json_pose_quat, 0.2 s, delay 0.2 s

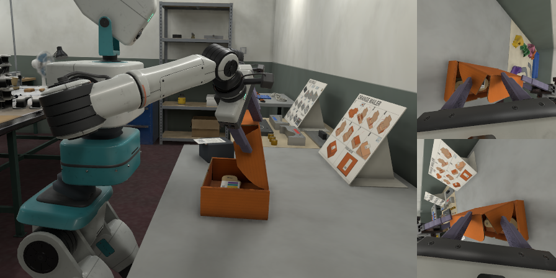R 478 -170 224, 32 66 -68, -28 -62 -73, 83. L 489 67 224, 25 -69 -68, 22 -65 73, 84. Base. Camera 418 -1121 421, -5 97 -22, 100 6 2
{"right": {"position": [0.478, -0.170, 0.224], "rotation": [0.389, -0.895, 0.197, -0.092], "gripper": 0.083}, "left": {"position": [0.489, 0.067, 0.224], "rotation": [0.391, 0.905, 0.152, 0.070], "gripper": 0.084}, "base": [0.000, 0.000, 0.000]}

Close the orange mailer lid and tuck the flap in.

{"right": {"position": [0.461, -0.166, 0.209], "rotation": [0.411, -0.894, 0.164, -0.075], "gripper": 0.081}, "left": {"position": [0.473, 0.068, 0.211], "rotation": [0.412, 0.902, 0.118, 0.051], "gripper": 0.082}}
